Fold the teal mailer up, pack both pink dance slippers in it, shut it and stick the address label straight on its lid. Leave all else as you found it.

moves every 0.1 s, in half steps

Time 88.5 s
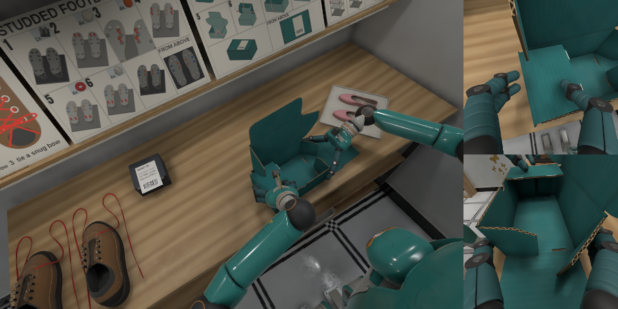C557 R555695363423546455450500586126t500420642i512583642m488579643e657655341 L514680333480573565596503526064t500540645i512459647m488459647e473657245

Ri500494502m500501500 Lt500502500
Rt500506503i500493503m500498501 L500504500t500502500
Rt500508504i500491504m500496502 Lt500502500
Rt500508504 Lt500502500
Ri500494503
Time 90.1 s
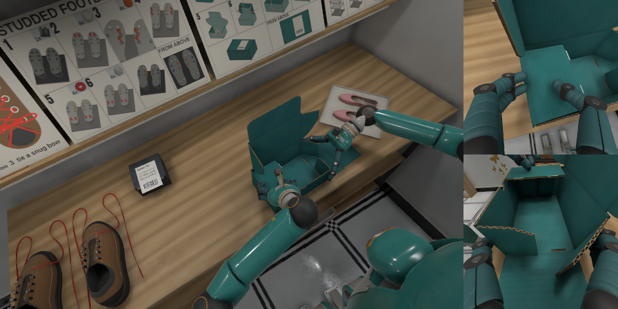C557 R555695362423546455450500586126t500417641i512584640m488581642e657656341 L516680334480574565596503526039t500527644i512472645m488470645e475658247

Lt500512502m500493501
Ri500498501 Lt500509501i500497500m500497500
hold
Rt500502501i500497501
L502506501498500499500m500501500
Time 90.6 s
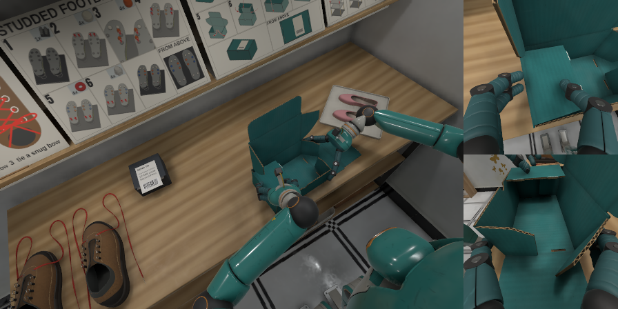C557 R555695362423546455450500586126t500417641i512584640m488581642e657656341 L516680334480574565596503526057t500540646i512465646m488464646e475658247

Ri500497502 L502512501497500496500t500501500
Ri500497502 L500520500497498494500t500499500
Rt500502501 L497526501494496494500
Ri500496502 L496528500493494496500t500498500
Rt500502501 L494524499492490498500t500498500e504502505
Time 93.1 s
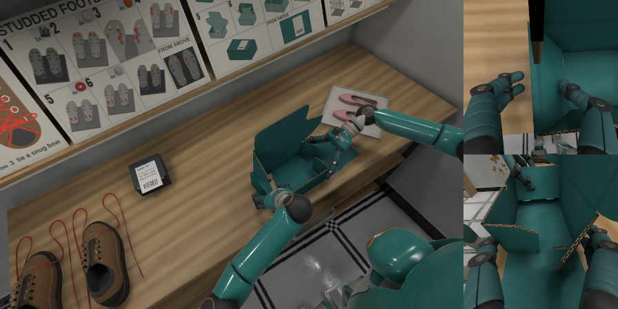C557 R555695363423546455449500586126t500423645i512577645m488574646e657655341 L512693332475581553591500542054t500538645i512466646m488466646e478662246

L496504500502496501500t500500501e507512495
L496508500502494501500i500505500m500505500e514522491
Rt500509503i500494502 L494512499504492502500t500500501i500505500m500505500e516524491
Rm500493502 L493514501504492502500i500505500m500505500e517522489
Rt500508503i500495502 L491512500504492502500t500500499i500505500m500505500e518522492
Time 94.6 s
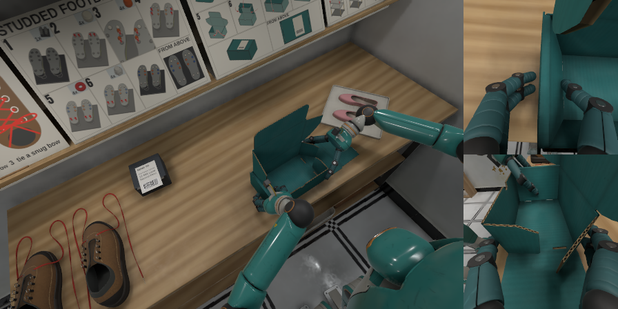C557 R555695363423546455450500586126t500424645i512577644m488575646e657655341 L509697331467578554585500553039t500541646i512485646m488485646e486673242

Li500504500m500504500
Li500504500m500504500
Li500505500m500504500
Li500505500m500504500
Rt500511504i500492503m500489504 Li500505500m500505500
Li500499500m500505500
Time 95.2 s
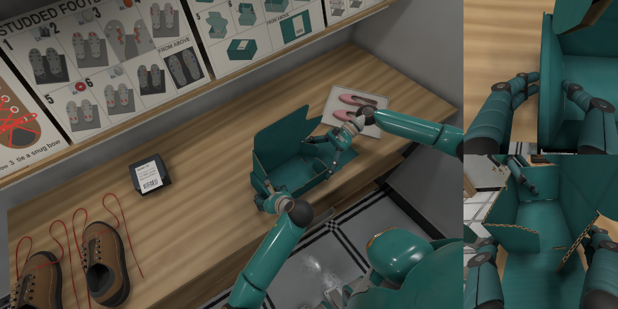C557 R555695363423546455450500586126t500424645i512577644m488575646e657655341 L509697331467578554585500553034t500542645i512491647m488491647e486673242

Lt500497500i500502499m500501499
Ri500493503 Lt500487499i500509496m500507496
Rt500510504 Lt500477496i500516493m500513493
Lt500475494i500518491m500517491
Lt500482495i500517491m500516492
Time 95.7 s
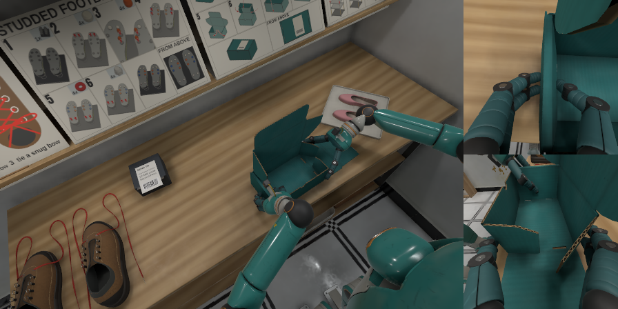C557 R555695363423546455450500586126t500423645i512577645m488574646e657655341 L509697331467578553585500553020t500532644i512494645m488494645e486673242

Lt500481495i500520491m500519492
hold
hold
hold
hold
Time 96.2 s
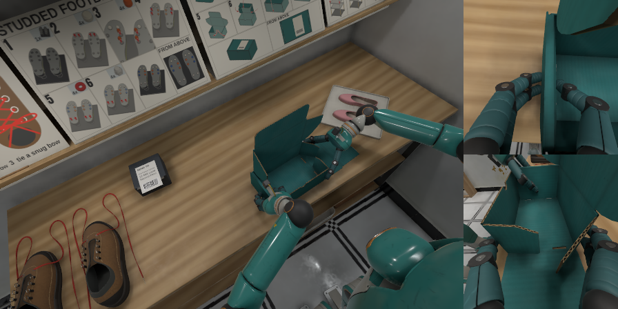C557 R555695363423546455450500586126t500423645i512577645m488574646e657655341 L508697331466578553585500553017t500531644i512497646m488497645e486673242

hold
hold
hold
hold
Ri500494502m500490503
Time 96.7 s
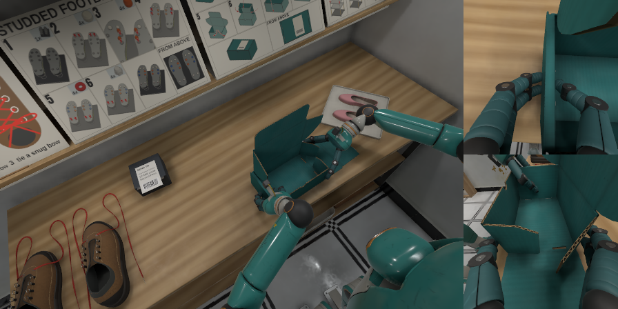C557 R555695363423546455450500586126t500423645i512577645m488574646e657655341 L508697331466578553585500553015t500530644i512497646m488497645e486673242

hold
hold
Rt500510504
hold
hold
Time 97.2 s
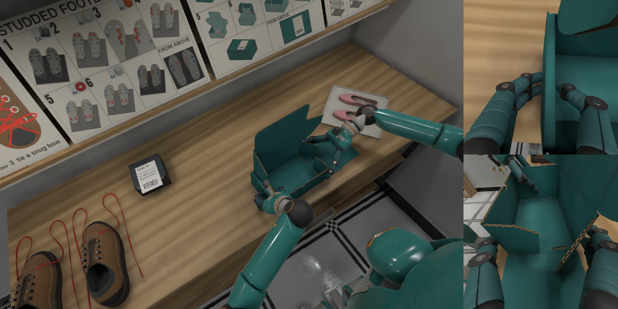C557 R555695363423546455450500586126t500423645i512577644m488574646e657655341 L508697331466578553585500553015t500529644i512497645m488497645e486673242

hold
hold
hold
hold
Rt500508503i500496502m500492503 L505498503
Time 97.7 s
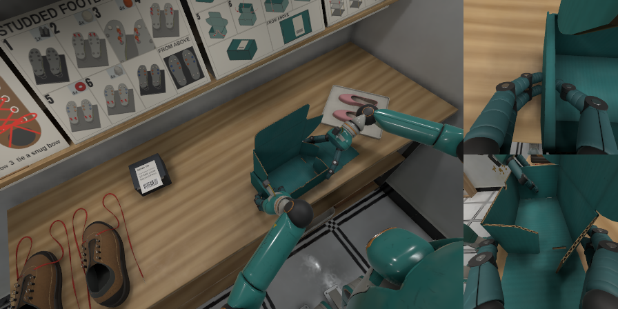C557 R555695363423546455450500586126t500423645i512577644m488574646e657655341 L508697331466578553585500553014t500529644i512497645m488497645e486673242

Rt500503501i500499501m500498501
Rt500499500i500501500m500501500
Rt500498499i500502499m500502499
Rt500498499i500501499
hold
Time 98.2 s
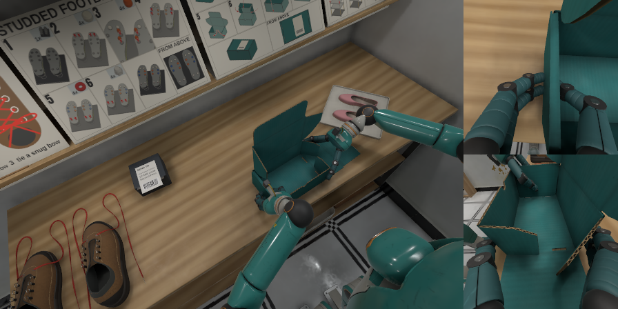C557 R555695363423546455450500586126t500419643i512581643m488578645e657656341 L509697331467578553585500553007t500525643i512501644m488501644e486673242

Ri500499500 Lt500483495i500517492m500516493
hold
Rt500502501i500497501 Li500515493
Rt500503501 Lt500484495m500514493
Rt500504502i500497501m500498501 Lt500484494
Ri500497501
Rt500505502i500499500m500497501
Rt500508503i500497501m500494502
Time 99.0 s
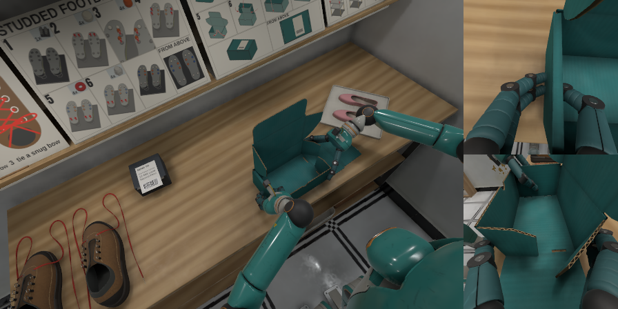C557 R555695363423546455450500586126t500419642i512581642m488578645e657656341 L509697331466578553585500553003t500524644i512503645m488503645e486673242

Rt500510504i500494503m500492503
Rt500513505i500491504m500489504 Lt500488496i500511495m500511495
Rt500518507i500486506m500483506 Lt500496499i500504498m500504498
Rt500518506m500483506 L502498501t500501500i500499500m500499500
L503496499500502500500t500502500i500498500m500498500
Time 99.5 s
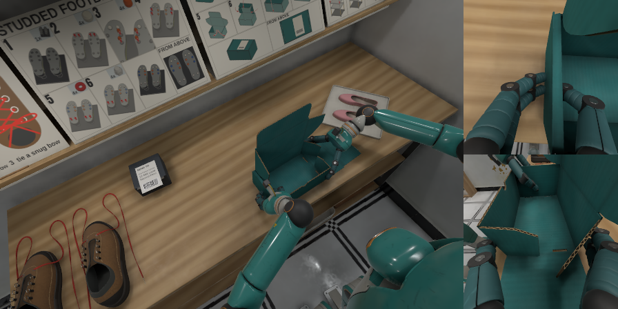C557 R555695363423546455449500586126t500423644i512577644m488576645e657656341 L508697331466578553585500553005t500525644i512503645m488502645e486673242

Rt500518506 L503486499502506501500t500503500i500497500m500497500
Ri500489505m500482506 L502460496505514503500t500504500i500497499m500497499
Rt500518506i500488505m500481506 L502434492508522502500t500513501i500479500m500480500
Rt500517506i500489505m500482506 L506424492508528502500i500470499m500470499e464468492
Rt500516505i500490503m500484505 L512430495507532504500t500507501m500476501e464464495
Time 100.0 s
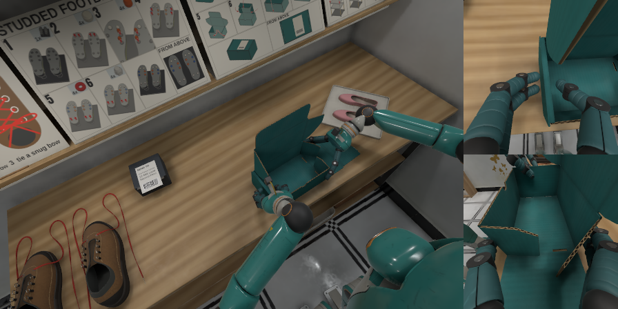C557 R555695363423546455449500586126t500423644i512577644m488576646e657656341 L510685330474574562592500539033t500536645i512485646m488486646e480668240

Rt500514505i500492503m500486505 L527448501508536502500t500500501i500486501e473474495
Rt500513505i500493503m500488505 L545468506508538502500t500496501i500496501e483484498
Rt500512505i500494503m500487505 L546480507506534501500t500494500i500501501
Rt500511504 L537486506506528501500t500494500
Rt500510504m500488504 L520494504504516500500t500495500
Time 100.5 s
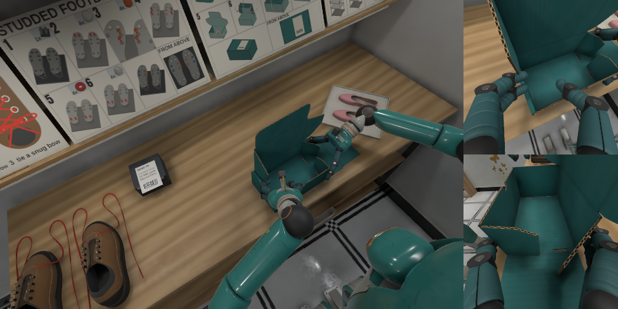C557 R555695363423546455449500586126t500423644i512578644m488576646e657656341 L520675331494570571600500508043t500532646i512471647m488472646e476664240

Rt500509503i500495502m500489503
Rt500508503m500490503
Ri500496501
Ri500496502m500489504
Rt500510504i500495502m500488504
Rt500512505i500494503m500487505 L498506499
L493518501498500499500
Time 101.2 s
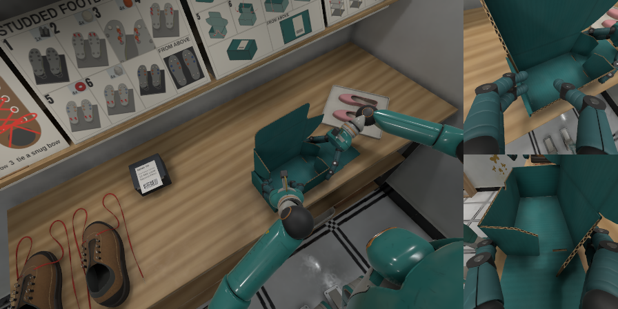C557 R555695363423546455449500586126t500422644i512578644m488576646e657656341 L521675332496569572600500506040t500529646i512472647m488472646e476664239

Rt500511504 L492526502
Rt500510504i500494502m500487504 L495530502
Rt500509504i500495502m500489504 L497534501
Rt500508503 L499538497
Ri500497501 L500544496m500497502e502510488
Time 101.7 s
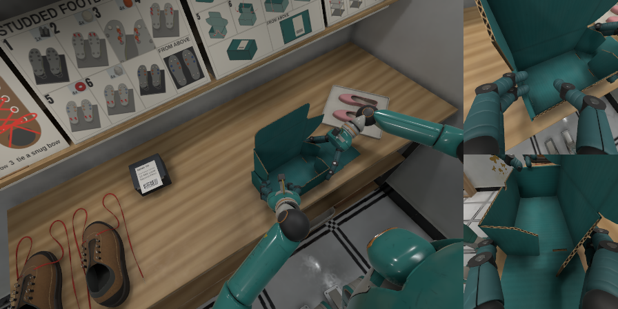C557 R555695363423546455450500586126t500422644i512578644m488576646e657655341 L520680332495568573600501505038t500529646i512472647m488475644e477666236

L500544496m500496503
Lm500495504
Ri500495502m500487504 Lm500495505
Rt500509504i500494503m500486505 Lm500494505
Ri500493503 Lm500493506
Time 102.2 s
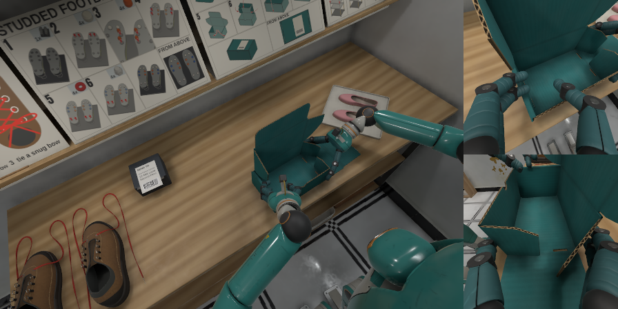C557 R555695362423545455450500586126t500423644i512579644m488577645e657656341 L520680332494567574600503505038t500529646i512472647m488475644e476665236

Rt500510504m500485505
Rt500505502i500497502m500493503 L499542497m500492505
Rt500500499i500500499m500500499 L499540497m500491505
R509498509503500495500t500499499i500502499m500502499 L499536497m500490505
R530496520507498488500t500497498i500503498m500502498 L498530499
R541494529508498484500t500496498i500504498m500504498 L496528498m500490504
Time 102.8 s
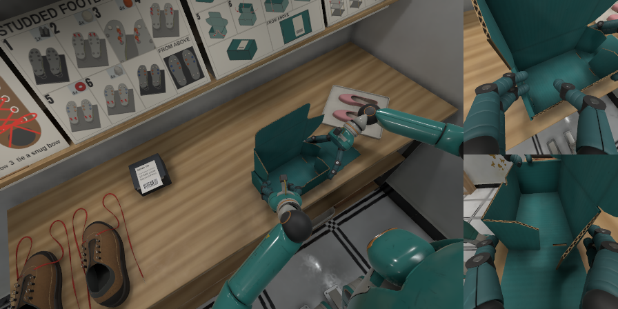C557 R559695364426550456449500586126t500422643i512580643m488578644e659654342 L520680332494568573600503505039t500529646i512472647m488474647e476665237

R540494531509498482500t500495497i500502498m500504497 L496524500
R529494522508498489500t500497498i500499500m500503498 L496524500m500490503
R512496511505500496500i500499501 Lm500490503
R503500504501500498500 Lm500489503
Lm500489502
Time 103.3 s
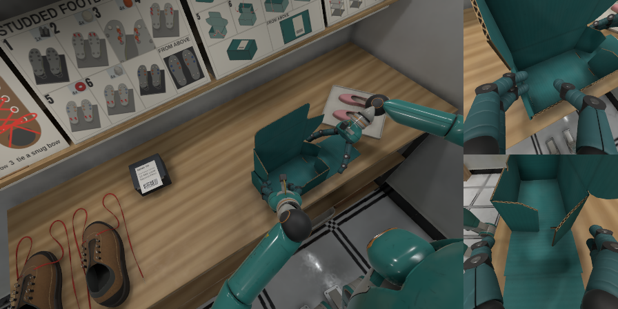C557 R565694369430559458448500586126t500417641i512582642m488582642e662649343 L520680332495568573600502505039t500529646i512472647m488473648e476665237

L496524500
Lm500489502
R496502503
R495504502 Lm500489502
Lm500489501
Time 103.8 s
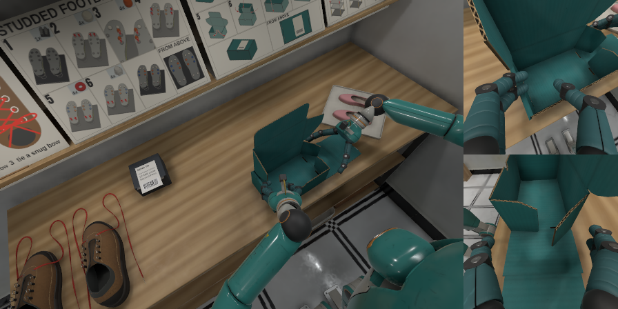C557 R565695369431559458448500586126t500417641i512582642m488582642e661649343 L520680332495568573600502505040t500529646i512472647m488472647e476665237

hold
hold
hold
R504502509503500495500t500504503i500495503m500496503
R512502516505500491500t500512505i500487504m500488505 Lm500491502
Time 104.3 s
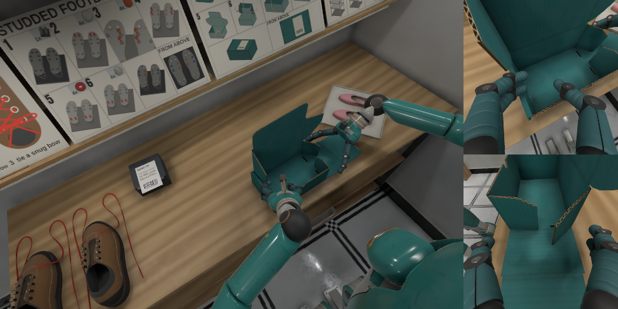C557 R565695369431560459448500586126t500418641i512581643m488582642e661649344 L520680332495568573600502505041t500529646i512472647m488471646e476665237

R515500519506500489500i500487504
R514500521507500488500t500510503i500489502m500488503 Lm500492502
R508500518t500504501i500488501m500489501
R501500514500500496500t500502500i500488500m500488500
R496502512t500504500i500488500m500489500
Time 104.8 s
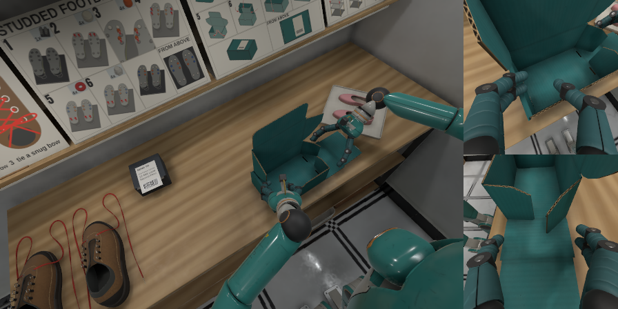C557 R569694374436567461448500586115t500430646i512561647m488563647e661645346 L520680332495568573600502505040t500529646i512472647m488471646e476665237

R495502513t500510500i500489500m500489500 Lm500493503
R496502512t500510500i500488500m500489500
R494502511t500510500i500488500m500489500
R493502512t500508500i500488500m500489500
R495502513t500508500i500488500m500489500 Lm500492502
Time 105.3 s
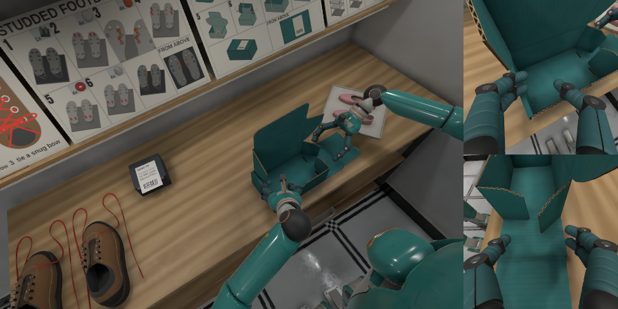C557 R567694377436567461448500586086t500443646i512544647m488547647e657645346 L520680332495568573600502505040t500529646i512472647m488472647e476665237

R493500512t500509500i500495500m500489500
R492500511t500510500i500495500m500495500
R485500503500504500500t500510500i500496500m500495500
R480500491500508500500t500510500m500497500
R484502466500510500500t500510500e532500490
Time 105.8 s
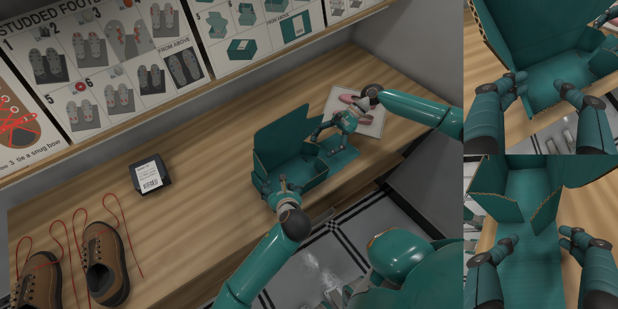C557 R565694378436567463450500587065t500455646i512536647m488538647e656645347 L520680332495568573600502505040t500529646i512472647m488472647e476665237

R492502443500512500500t500501499i500497499m500496499
R486502436500510500500t500506499i500493499m500492499 Lm500491502
R474504443500506500500t500502500i500499500m500498500
R460504465500492500500t500507499i500496500m500497500
R449506484497482501500t500501500i500503500m500504500
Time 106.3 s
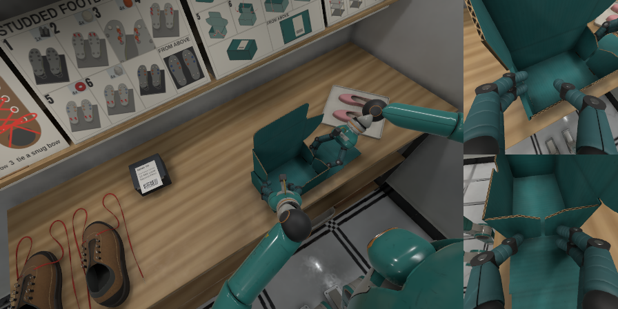C557 R559694364434567467455500589051t500464645i512533646m488532646e662646344 L520680332495568573600502505040t500529646i512472647m488472647e476665237

R442506485497484501500m500503500
R443504479500492500500
R456502481i500504501
Rt500498500
R518500514i500503501 Lm500494502
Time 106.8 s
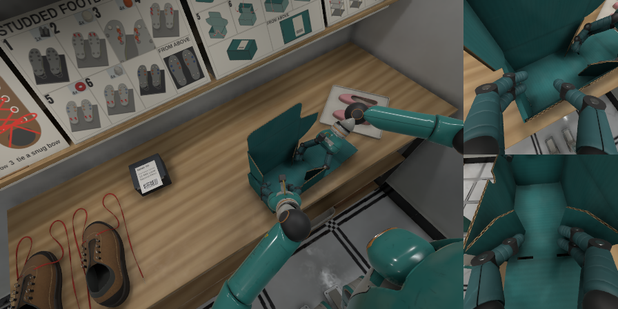C557 R548695359436567462448500586053t500465645i512535647m488534646e652648346 L520681332495569572600501505042t500529646i512472647m488469647e476666236

R554500535 Lm500496501
R565502539t500498501e538486497 Lm500498501
R557502533t500500501i500500499 Lm500499500
R534502518i500499499 Lm500500499
R511502506t500501500i500498500 Lm500501499
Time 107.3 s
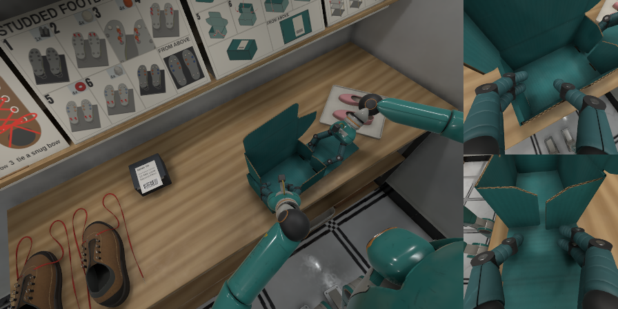C557 R561695367436567462449500586055t500463646i512536646m488534646e659646345 L520682332496569572600501505042t500529646i512472647m488468648e476666236

Ri500499500 Lm500501499
Lm500501500
Lm500502500
hold
Lm500502500
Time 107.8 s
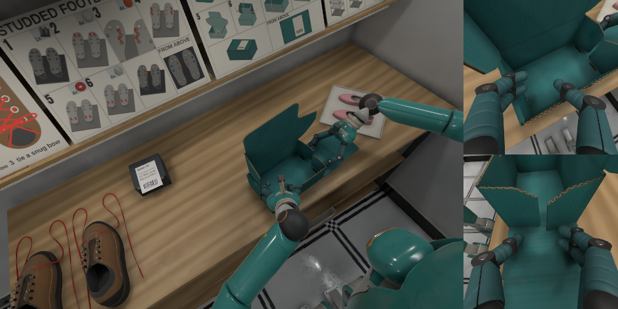C557 R561695367436567462448500586054t500464646i512535647m488534646e659646345 L520682332496569572600501505041t500529646i512472647m488471647e476666236

R501504498
Lm500501500
Lm500501500
hold
hold
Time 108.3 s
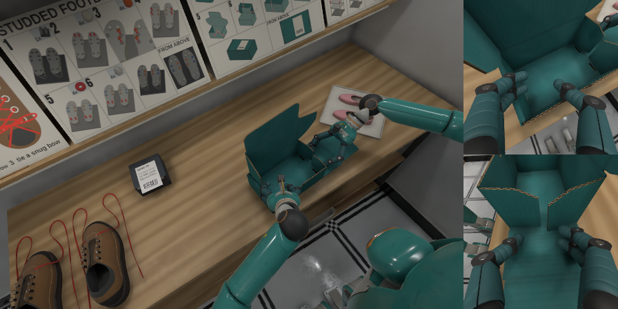C557 R561695367436567462448500586054t500464646i512535647m488534646e660646345 L520682332496569572600500505040t500529646i512472647m488472647e476666236

R514484496501498498500
R530466491504498497500
R550454483511502501500
R563454475520506506500
R572466466533514515500
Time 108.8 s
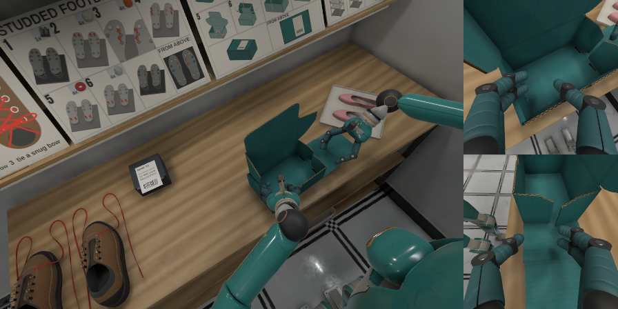C557 R570687365436569467449494586054t500464646i512535647m488534646e674639342 L520682332496569572600500505040t500529646i512472647m488473647e476666236

R574480458541522524500
R574486455546526529500 Lm500499500
R570488458545526526500e602422418
R551492468537520520500e562422447
R530496482527514512500e535460464
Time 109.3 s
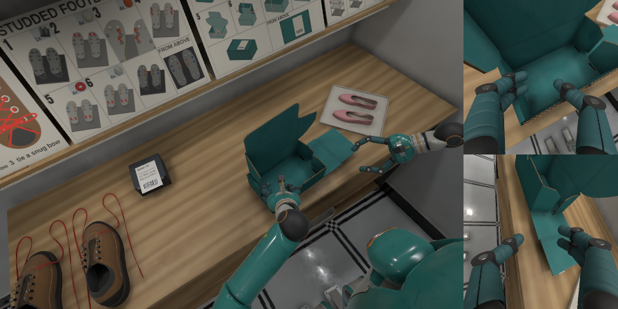C557 R591681355418556512477448582054t500464646i512535647m488535646e704622323 L520682332496569572600500505040t500529646i512472647m488472647e476666236

R520500488522510510500e531516455
R522502489523510508500e534556436 Lm500499500
R521516502531514501500e527602419
R518528521540520492500e509638407
R517534536546524486500e485650401
